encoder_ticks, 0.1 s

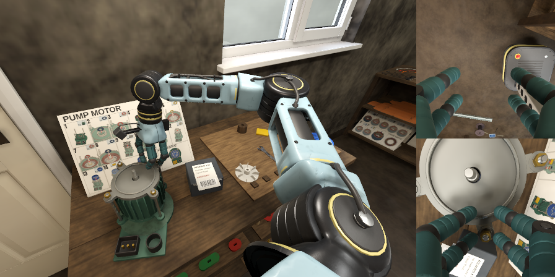R joints 109 59 -103 99 107 -84 47, 491 -253 193, 3 17 -99, 99 -15 0, 18, tips 18 -17 131, 19 17 131, -19 17 131, -19 -17 131. L joints 129 102 -101 128 -79 115 -60, 303 400 241, 0 0 -100, 0 -100 0, 56, tips 19 36 131, 19 -36 131, -19 -37 131, -19 36 131. Torso joints 620. Base. Head -49 37. Camera 109 -65 574, 52 -60 -61, -76 -65 0
3291,2721,871,3169,3263,1089,2583,18,18,-17,131,19,17,131,-19,17,131,-19,-17,131,3511,3209,898,3507,1152,3361,1361,56,19,36,131,19,-36,131,-19,-37,131,-19,36,131,620,0,0,2048,1486,2475

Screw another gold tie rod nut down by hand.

3269,2690,891,3124,3293,1014,2121,18,18,-17,131,19,17,131,-19,17,131,-19,-17,131,3512,3209,898,3506,1152,3361,1361,56,19,36,131,19,-37,131,-19,-37,131,-19,36,131,620,0,0,2048,1488,2474
